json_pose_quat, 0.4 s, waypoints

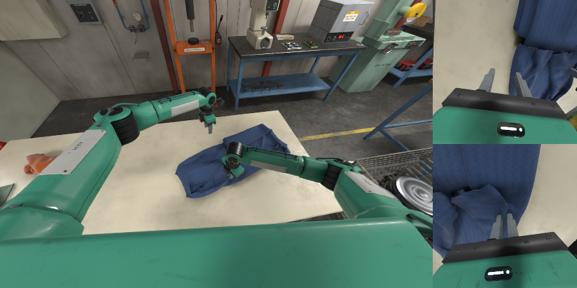R 469 -97 840, 0 1 -100, -82 -57 -1, 11. L 712 13 946, 0 0 -100, -92 -39 0, 45. Base. Head -3 52. Camera 132 -5 1539, 62 -3 -79, -5 -100 0
{"right": {"position": [0.469, -0.097, 0.840], "rotation": [0.003, -0.885, 0.465, 0.000], "gripper": 0.011}, "left": {"position": [0.712, 0.013, 0.946], "rotation": [0.001, 0.835, -0.551, 0.001], "gripper": 0.045}, "base": [0.000, 0.000, 0.000], "head": [-0.050, 0.900]}

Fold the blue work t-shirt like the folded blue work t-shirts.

{"right": {"position": [0.471, -0.096, 0.840], "gripper": 0.004}, "head": [-0.052, 0.899]}
